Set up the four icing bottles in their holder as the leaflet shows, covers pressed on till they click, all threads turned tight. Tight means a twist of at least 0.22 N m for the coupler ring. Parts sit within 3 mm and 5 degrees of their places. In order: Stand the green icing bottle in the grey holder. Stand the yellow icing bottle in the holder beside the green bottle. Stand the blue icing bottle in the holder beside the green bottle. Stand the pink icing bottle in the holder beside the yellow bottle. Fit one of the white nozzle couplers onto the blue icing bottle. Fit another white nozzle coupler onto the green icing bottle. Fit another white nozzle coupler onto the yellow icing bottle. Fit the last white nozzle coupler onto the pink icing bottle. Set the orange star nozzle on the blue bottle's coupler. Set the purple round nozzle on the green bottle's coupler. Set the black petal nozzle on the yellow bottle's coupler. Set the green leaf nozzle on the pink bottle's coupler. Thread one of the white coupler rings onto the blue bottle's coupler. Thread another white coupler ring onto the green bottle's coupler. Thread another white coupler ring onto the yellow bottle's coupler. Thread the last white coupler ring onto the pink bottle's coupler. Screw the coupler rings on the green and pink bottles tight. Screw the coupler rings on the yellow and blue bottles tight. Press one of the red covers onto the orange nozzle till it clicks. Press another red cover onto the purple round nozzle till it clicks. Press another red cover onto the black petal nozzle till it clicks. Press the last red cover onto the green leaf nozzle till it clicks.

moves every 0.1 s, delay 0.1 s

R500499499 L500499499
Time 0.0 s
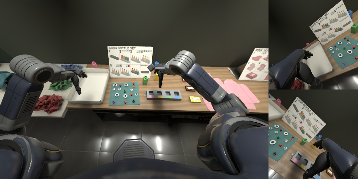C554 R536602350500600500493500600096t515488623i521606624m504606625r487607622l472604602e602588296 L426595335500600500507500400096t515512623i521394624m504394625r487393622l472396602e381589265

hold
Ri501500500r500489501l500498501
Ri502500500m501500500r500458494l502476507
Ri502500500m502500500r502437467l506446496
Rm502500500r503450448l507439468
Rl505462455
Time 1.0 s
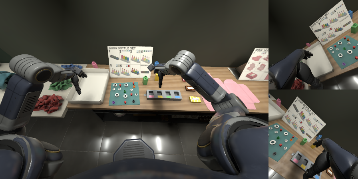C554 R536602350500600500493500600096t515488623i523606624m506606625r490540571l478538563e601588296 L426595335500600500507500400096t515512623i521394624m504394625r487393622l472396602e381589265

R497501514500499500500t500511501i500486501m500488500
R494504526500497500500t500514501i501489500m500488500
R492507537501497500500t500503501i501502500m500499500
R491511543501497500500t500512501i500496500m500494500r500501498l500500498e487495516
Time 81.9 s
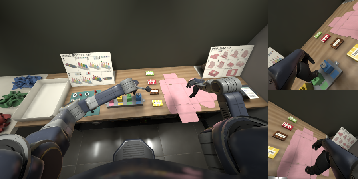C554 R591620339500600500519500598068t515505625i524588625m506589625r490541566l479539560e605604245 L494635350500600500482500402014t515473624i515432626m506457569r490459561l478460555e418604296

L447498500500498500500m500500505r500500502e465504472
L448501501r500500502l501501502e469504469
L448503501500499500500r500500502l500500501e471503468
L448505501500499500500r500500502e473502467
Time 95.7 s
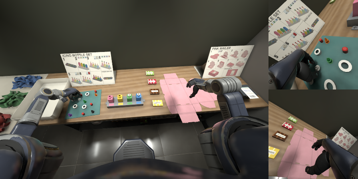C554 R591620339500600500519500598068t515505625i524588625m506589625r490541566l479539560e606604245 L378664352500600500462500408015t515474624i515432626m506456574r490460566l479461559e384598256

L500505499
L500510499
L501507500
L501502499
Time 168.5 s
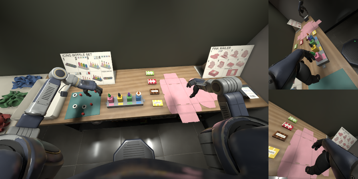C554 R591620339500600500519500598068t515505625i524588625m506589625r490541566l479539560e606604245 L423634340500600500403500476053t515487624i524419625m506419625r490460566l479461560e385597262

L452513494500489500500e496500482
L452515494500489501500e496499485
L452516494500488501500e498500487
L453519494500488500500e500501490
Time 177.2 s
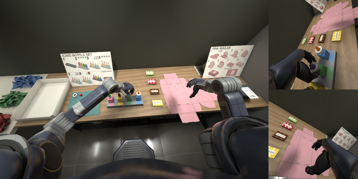C554 R591620339500600500519500598068t515505625i524588625m506589625r490541566l479539560e605604245 L488644348500600500426500433027t515475624i524433625m506434625r490458556l478458551e409610283

L499503498499545500500
L499502498499546500500
L499502498499546500500t502475492i498513496
L499503498499546500500
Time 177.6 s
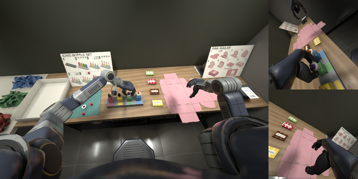C554 R591620339500600500519500598068t515505625i524588625m506589625r490541566l479539560e605604245 L488644348499600500400499495027t515475624i524433625m506434625r490458556l478458551e408600294

L499503498499546500500
L499503498499546500500i498514496
L499503498499546501500
L499503498499546501500t502474492
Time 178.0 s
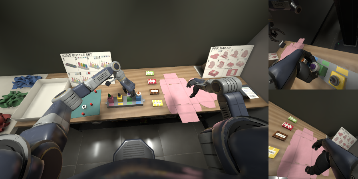C554 R591620339500600500519500598068t515505625i524588625m506589625r490541566l479539560e605604245 L488644348500600500426500567027t515475624i524433625m506434625r490458556l478458551e424589309

L499502498499545501500
L499502498500531501500
hold
L499502498
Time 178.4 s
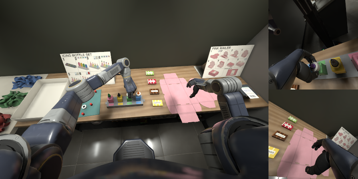C554 R591620339500600500519500598068t515505625i524588625m506589625r490541566l479539560e605604245 L488644348500600500462500592027t515475624i524433625m506434625r490458556l478458551e435584315

hold
L499500499500500500500
hold
hold
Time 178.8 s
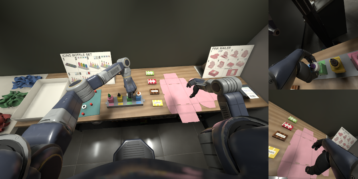C554 R591620339500600500519500598068t515505625i524588625m506589625r490541566l479539560e605604245 L488644348501600500462500592027t515475624i524433625m506433625r490458556l478458551e436584315

hold
L499499499500500500500
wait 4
L499501498500499501500t501486496i498508498m500506498
L499502497499498501500t500499500i500501500m500501500
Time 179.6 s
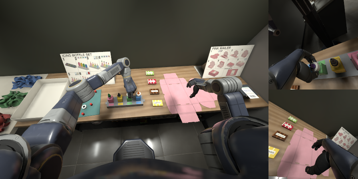C554 R591620339500600500519500598068t515505625i524588625m506589625r490541566l479539560e605604245 L488644348501600500462500592027t515475624i524433625m506433625r490458556l478458551e436584314

L499502498499497501500t500501500i500499500m500499500
L499502498500493500500t500502500i500497500m500497500
L499502498501475500500t500502500i500496500m500496500
L499500498500456500500t501506500i500493500m500492500r500501502l500501501e459521480
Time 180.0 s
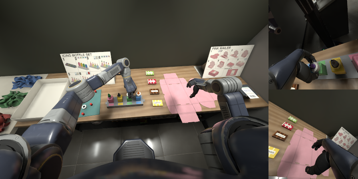C554 R591620339500600500519500598068t515505625i524588625m506589625r490541566l479539560e605604245 L488645347499600500452500588032t514478624i524431625m506431625r490458556l478458551e431587312

L498499498500448500500t501511500i500490500m500489500l500502504
L498498498500446499500t501508500r500502506l501503504
L500498498500446499500i500495500r500501504l501501505e465526463
L501497499500450500500
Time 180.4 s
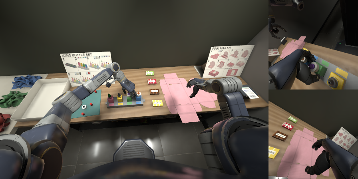C554 R591620339500600500519500598068t515505625i524588625m506589625r490541566l479539560e605604245 L488645347499600500407499537051t515487624i524421625m506421625r490459559l478461554e417596302

L501488499500470499500r500500502l500500503
L499477499500490499500r500500502
L493468500500497500500r500500502l500500502
L485464501500496500500r500500502
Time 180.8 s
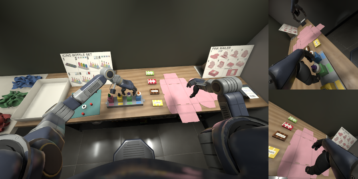C554 R591620339500600500519500598068t515505625i524588625m506589625r490541566l479539560e605604245 L488638348500600499401500490053t515488624i524420625m506419625r490460563l478461558e408599294

L469476502500492500500r500500502e481492491
L454492503500488500500e476500479
L447502503500486500500e478505472
L447504504500486500500e482506472
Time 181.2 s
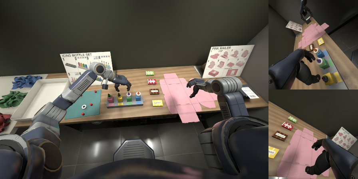C554 R591620339500600500519500598068t515505625i524588625m506589625r490541566l479539560e605604245 L476629349500600500402500478053t515488624i524420625m506419625r490460565l478461559e401598289

L449505505500486500500e485505474
L449506505500486500500e487505476
L449507505500486500500e489504477
L449507505500486500500
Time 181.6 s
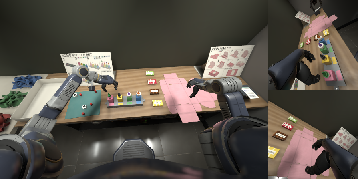C554 R591620339500600500519500598068t515505625i524588625m506589625r490541566l479539560e605604245 L450632352501600500411501455053t515488624i524420625m506419625r490460566l478461559e393601274

L449507505500487501500
L449509504499487501500
L450510504500486500500e494499486
L450510505500486500500
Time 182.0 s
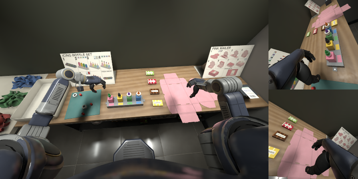C554 R591620339500600500519500598068t515505625i524588625m506589625r490541566l479539560e606604245 L427636355501600500422500437053t515488624i524420625m506419625r490460566l478461559e390602266

L450510505500486500500
L450511504500486501500
L450512504500486501500
L451513505501486500500e496496498
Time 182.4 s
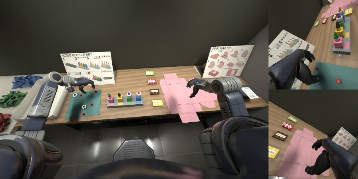C554 R591620339500600500519500598068t515505625i524588625m506589625r490541566l479539560e606604245 L408640357501600499436500423053t515488624i524420625m506419625r490460566l478461559e389602263

L451515505501486500500
L452517504500486501500
L453519504500486501500
L455521504500486501500
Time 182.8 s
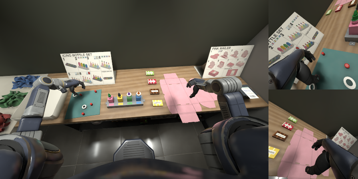C554 R591620339500600500519500598068t515505625i524588625m506589625r490541566l479539560e606604245 L386648359501600500454500411053t515488624i524420625m506419625r490460566l478461559e388601263

L460524504500486501500
L467526503501487500500
L479525501501489500500e502500507
L491521500500491501500
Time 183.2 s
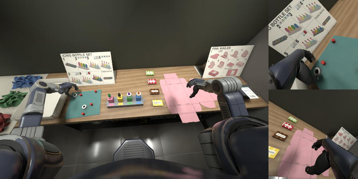C554 R592620339500600500519500598068t515505625i524588625m506589625r490541566l479539560e606604245 L368658361502600500473500404053t515488624i524420625m506419625r490460566l478461559e389600267

L497512500
L500506500
hold
L501500499
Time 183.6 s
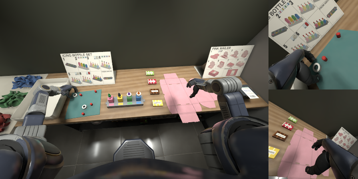C554 R591620339500600500519500598068t515505625i524588625m506589625r490541566l479539560e606604245 L365665362501600500481500402053t515488624i524420625m506419625r490460566l478461559e390601269

hold
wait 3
L501499499
L502499499
L502499499
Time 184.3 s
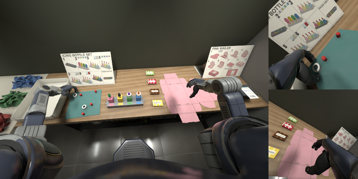C554 R592620339500600500519500598068t515505625i524588625m506589625r490541566l479539560e606604245 L365665362501600500481500402053t515488624i524420625m506419625r490460566l478461559e390601268

hold
hold
L500507500500499500500t500495500i500504500m500504500
L500514500t500488500i500512500m500512500
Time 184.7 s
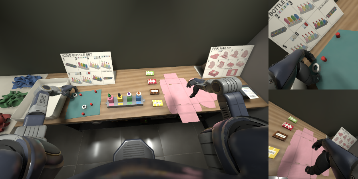C554 R591620339500600500519500598068t515505625i524588625m506589625r490541566l479539560e606604245 L365665362501600500481500402053t515487624i524420625m506419625r490460566l478461559e391601269

L500510500t500488500i500512500m500512500
L500503500t500489500i500512500m500512500
Lt500496500i500505500m500505500
Lt500496499i499502499m500503499
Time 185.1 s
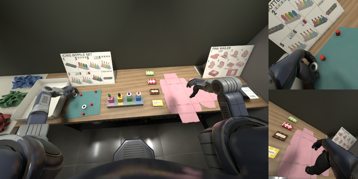C554 R591620339500600500519500598068t515505625i524588625m506589625r490541566l479539560e606604245 L365669362501600500482500402030t515477624i524432626m506431626r490460566l478461559e392602270

Lt501482495i498507497m500508496r500500498l501500498
Lt503470490i498513496m499513494r500500497
L501497499t503468488i498515495m499515493l501500497
L503488498501498500500t503467487i498517495m499517493r500500497
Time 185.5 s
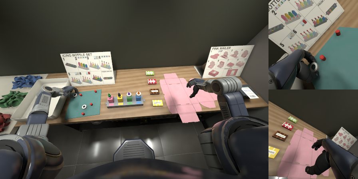C554 R592620339500600500519500598068t515505625i524588625m506589625r490541566l479539560e606604245 L365669362501600500482500402027t516474624i524433625m506433625r490460563l479461557e392602270

L506477498501495500500i498518495r500500497l501500498
L517468496500491500500t502469488i498517495l500500498
L530463494499489500500t502471489m500516494r500500497l500500498
L539465494500489500500t501473491i497515496m500515495l500500498e500506479
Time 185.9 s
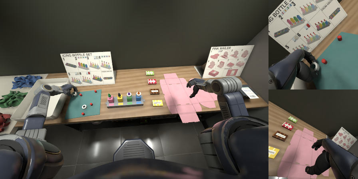C554 R592620339500600500519500598068t515505625i524588625m506589625r490541566l479539560e606604245 L371659361500600500492500400026t516474624i525434625m505433625r491460560l479461555e391604261

L544470493500488500500t501476492i497513496m501513495r500499497l500499498
L546474493500488500500t501479494i498512497m501512496l500499498
L548477493500488499500t500481495i498511497m500511496
L549480493499488499500t500483495i498509497m500510496r499499499l500499499
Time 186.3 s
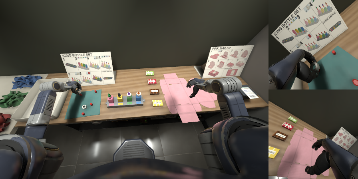C554 R591620339500600500519500598068t515505625i524588625m506589625r490541566l479539560e606604245 L390646358500600501510501400027t516475624i524434625m506433625r491459557l479460552e394609255

L550482492499488499500t500484496m500509497e510509506
L550484492500488500500t501483496i499508498r499499499l500499499e510507510
L550484492500488500500t502478494i499510497m499511496r500498499
L551486492499488499500t502476492i499511497m499512495
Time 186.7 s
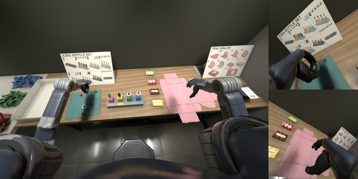C554 R591620339500600500519500598068t515505625i524588625m506589625r490541566l479539560e606604245 L412638355500600501528501404027t515476624i524434625m506433625r490458556l478459551e399613259

L550487492499488500500
L550488492500489500500t502477493e513500529
L551489492500489500500t502476493i498512497e514498533
L551490492500488500500e519497537
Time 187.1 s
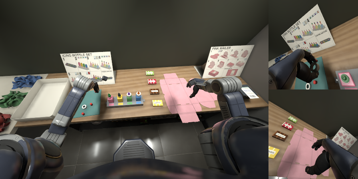C554 R591620339500600500519500598068t515505625i524588625m506589625r490541566l479539560e605604245 L434632352500600501545501411026t515475624i524434625m506433625r490457556l478458551e406614271

L551491492500488500500e524495539
L551493491499488499500e529494538
L550495491499488499500t502478494i498511497e533494535
L540501493500490500500e530496526
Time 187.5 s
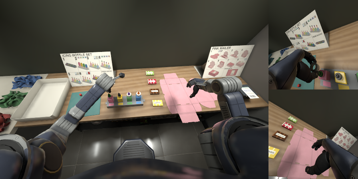C554 R591620339500600500519500598068t515505625i524588625m506589625r490541566l479539560e605604245 L457629348500600500561500421026t515475624i524434625m506433625r490457556l478458551e418612287

L532507495500492500500t501479494i498510497m500511496e517490523
L522512496500492499500e499475528
L508517497500492500500e495481518
L499518499500493500500e500498502
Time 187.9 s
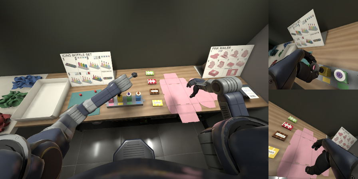C554 R591620339500600500519500598068t515505625i524588625m506589625r490541566l479539560e605604245 L469633346499600501571501430027t515475624i524434625m506433625r490457556l478458551e421605296

L499512499e502504497
L499505498e500502498
L499502498
hold
